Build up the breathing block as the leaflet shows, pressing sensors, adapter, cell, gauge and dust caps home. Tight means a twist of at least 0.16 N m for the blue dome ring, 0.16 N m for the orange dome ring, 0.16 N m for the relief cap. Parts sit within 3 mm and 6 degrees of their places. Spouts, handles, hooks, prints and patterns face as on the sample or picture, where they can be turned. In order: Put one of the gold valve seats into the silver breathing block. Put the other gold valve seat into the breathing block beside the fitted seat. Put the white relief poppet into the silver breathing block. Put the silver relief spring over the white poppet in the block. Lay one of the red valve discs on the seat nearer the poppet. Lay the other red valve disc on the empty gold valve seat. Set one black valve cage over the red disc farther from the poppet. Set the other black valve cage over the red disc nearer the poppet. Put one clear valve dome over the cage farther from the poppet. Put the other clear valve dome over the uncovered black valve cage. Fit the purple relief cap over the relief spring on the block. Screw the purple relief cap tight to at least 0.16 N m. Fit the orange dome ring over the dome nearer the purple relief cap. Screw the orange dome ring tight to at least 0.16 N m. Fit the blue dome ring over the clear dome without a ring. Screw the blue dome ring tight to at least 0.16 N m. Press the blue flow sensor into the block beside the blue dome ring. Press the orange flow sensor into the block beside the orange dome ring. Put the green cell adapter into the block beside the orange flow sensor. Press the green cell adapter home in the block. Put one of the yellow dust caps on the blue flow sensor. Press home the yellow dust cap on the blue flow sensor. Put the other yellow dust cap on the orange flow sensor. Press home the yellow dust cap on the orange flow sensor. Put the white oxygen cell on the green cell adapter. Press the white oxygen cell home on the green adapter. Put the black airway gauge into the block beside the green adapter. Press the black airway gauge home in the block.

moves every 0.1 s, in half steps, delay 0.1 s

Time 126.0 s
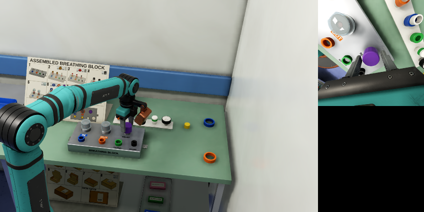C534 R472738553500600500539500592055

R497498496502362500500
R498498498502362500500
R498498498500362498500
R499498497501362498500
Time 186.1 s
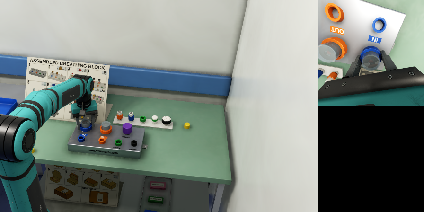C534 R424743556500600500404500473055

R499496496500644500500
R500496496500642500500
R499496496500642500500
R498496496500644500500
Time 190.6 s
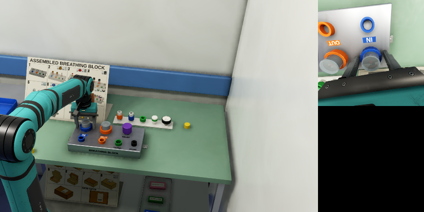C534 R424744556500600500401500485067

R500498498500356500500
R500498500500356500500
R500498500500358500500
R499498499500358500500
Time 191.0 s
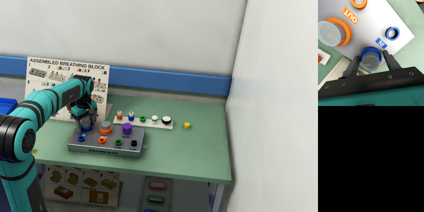C534 R424743556500600500441500419067

R499498498500356500500
R499498498500356500500
R500498498500366500500
R500498498500386500500
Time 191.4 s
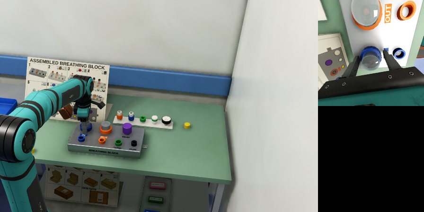C534 R424744556500600500516500401067

R501498498500418500500
R499496497500452500500
R499498497500478500480
hold
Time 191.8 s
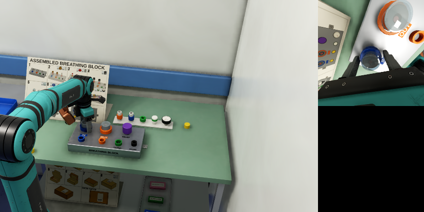C534 R424743556500600500557500418067

hold
hold
R501498498500518500500
R501498498500546500500
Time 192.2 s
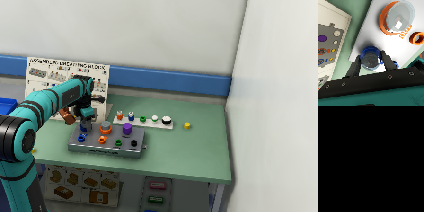C534 R424743556500600500559500419054

R501498498500578500490
R501498498500606500500
R501498498500624500500
R501498498500634500500
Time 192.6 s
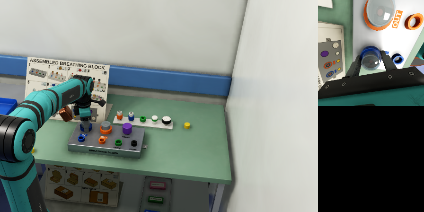C534 R424744556500600500521500402054

R500498498500638500500
R500498498500640500500
R501496498500640500500
R501496497500640500500
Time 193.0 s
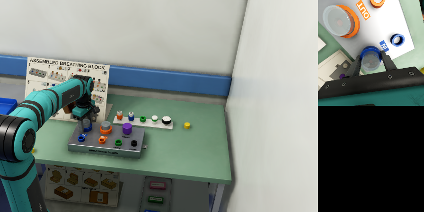C534 R424744556500600500448500414054

R500496497500638500500
R500496497500638500500
R500496496500638500500
R500496496500640500500
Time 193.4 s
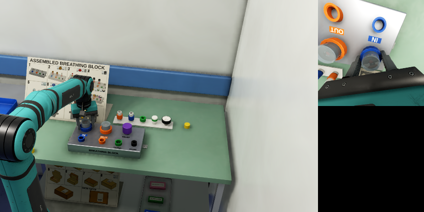C534 R424744556500600500404500473054

R499496496500640500500
R500496496500640500500
R499496496500638500500
R498496496500638500500
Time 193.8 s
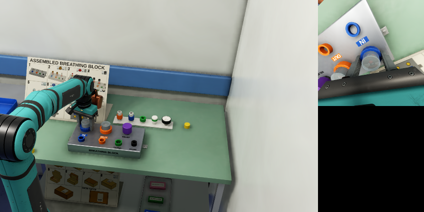C534 R424744556500600500412500547054

R498496497500638500500
R499494496500640500500
R498494496500640500500
R497494497500640500500
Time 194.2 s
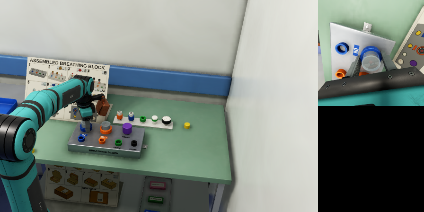C534 R424744556500600500468500595054

R498494498500638500500
R498494498500638500500
R498494498500628500500
R497494499500610500500
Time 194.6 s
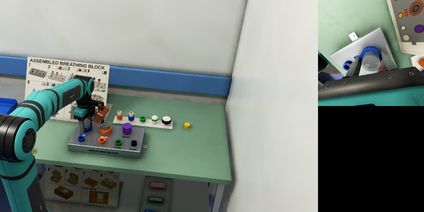C534 R424744556500600500543500590054

R499494498500580500500
R499494498500552500490
hold
hold
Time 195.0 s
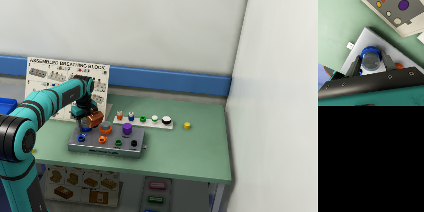C534 R424744556500600500575500566055

hold
hold
R500496497500504500500
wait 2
R500496497500518500500
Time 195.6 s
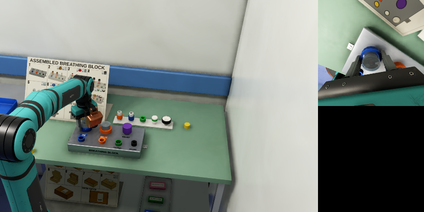C534 R424744556500600500577500564054

R500496497500530500500
R500496497500530500500
hold
hold
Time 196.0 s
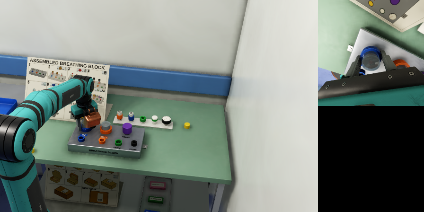C534 R424744556500600500584500554054

hold
hold
R499496497500504500513
hold
hold
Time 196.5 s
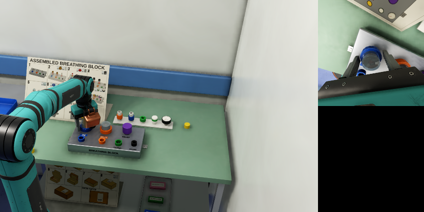C534 R424744556500600500585500553066

hold
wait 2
R498484499
R498466499
R498436499
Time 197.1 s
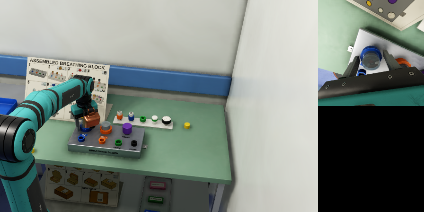C534 R424743556500600500585500552066

R501416498
R506412494
R517426492500496500500
R545446499500488500500
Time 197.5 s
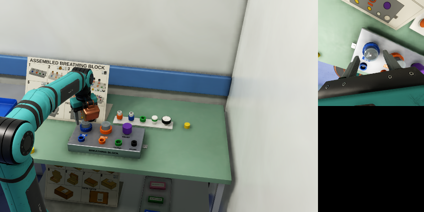C534 R424732556500600500585500552066

R574464513500478500470
R599482535500468500500
R611494554500460500500
R614506568500458500500
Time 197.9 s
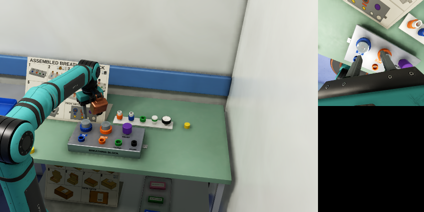C534 R433725557500600500580500560041

R613512577501456498500
R611520581501456499500
R608524585501456499500
R604532586500456497500
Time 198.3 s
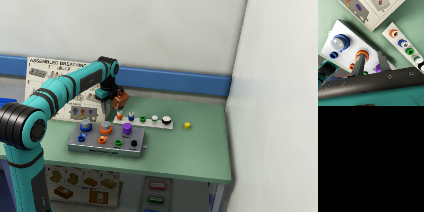C534 R451727569499600500563501577036

R599538584500458497500
R588544577502462499500
R574546564502470499500
R550542545502480499500
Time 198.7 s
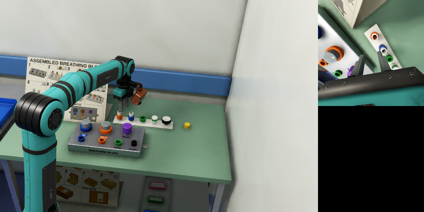C534 R467733582500600499543501590036

R529536527500488500500
hold
hold
R500502500
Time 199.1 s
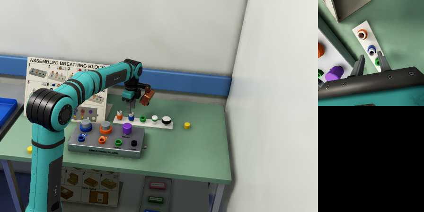C534 R474739589499600499535501594036

hold
hold
R499506498
R499514498
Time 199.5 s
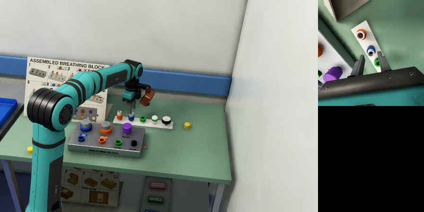C534 R474740589499600500534501594036

R499522498
R499528496
R499526496
R499524496
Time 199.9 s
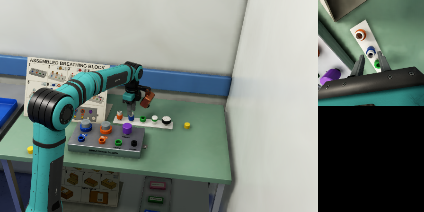C534 R474743589499600500534501594036

R499516498
R497508499
R497502499
hold
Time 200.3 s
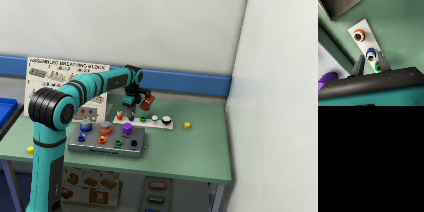C534 R475747589499600499535501594036

R499498498501500497479
hold
hold
R499496498500500500500
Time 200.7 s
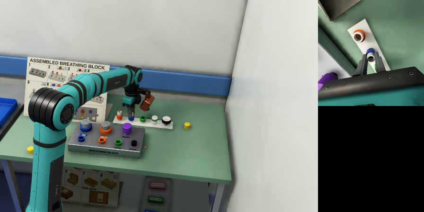C534 R474747589500600500534500594020

hold
R499496498500500500494
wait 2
R497482499
R497462497
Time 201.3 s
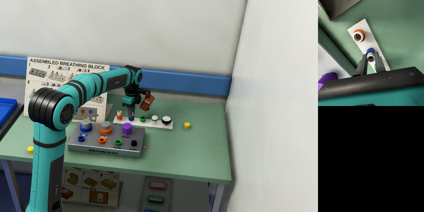C534 R475747589500600500534500594020

R493428494502498499500
R486402484500496500500
R466392466500490500500
R446394445500484500500
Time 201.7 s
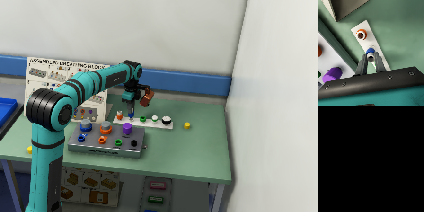C534 R474738588500600500534500594020

R425412424500480500500
R413432412500476500500
R406454404500474500500
R400468399500472500500
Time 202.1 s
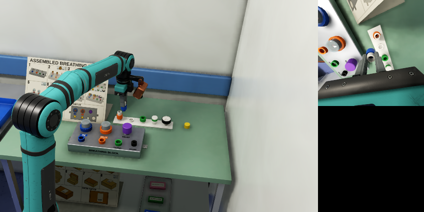C534 R464724578501600500525500597020

R398482397500472502500
R397490396500470502500
R398500397498470502500
R398508397498470500500
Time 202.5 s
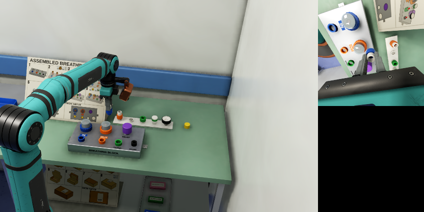C534 R448720563500600501509499600020

R399518397498472500500
R403526401500472500500
R413538411500476500500
R427546425500478500500
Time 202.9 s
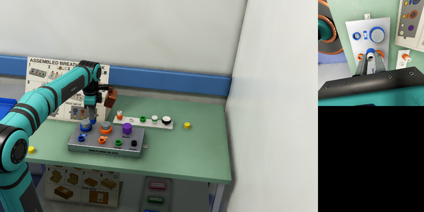C534 R432723547501600500493500600020

R449546446
R470538468500492502500
R486524484500496502500
hold
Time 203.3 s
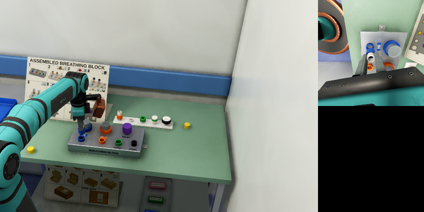C534 R423730537501600500484500599020

hold
hold
hold
R500506500
R500514500
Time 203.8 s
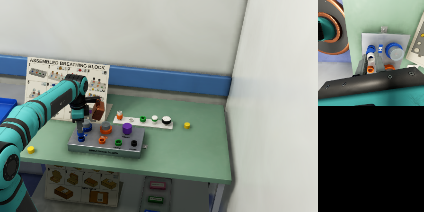C534 R422732536500600500483500598020

R500522500
R500524498
R500520498
R500514498
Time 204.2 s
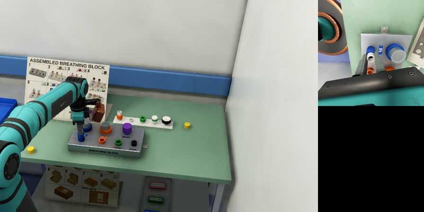C534 R422735536500600500483500598020

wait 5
R500500498
hold
hold
R500508498
R500514498
R500522498
R500528498
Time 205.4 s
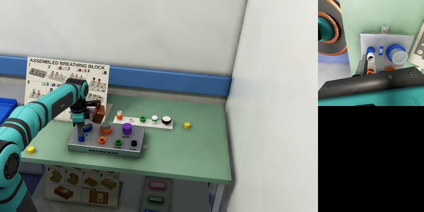C534 R422736536500600500483500598020

R500534498
R500536498
R500538498
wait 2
R500526498
R500516498
R500508498
R500502498
R500500498
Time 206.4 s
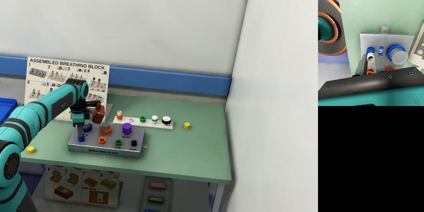C534 R422737536500600500483500598020

R500500498500500500514
hold
hold
hold
hold
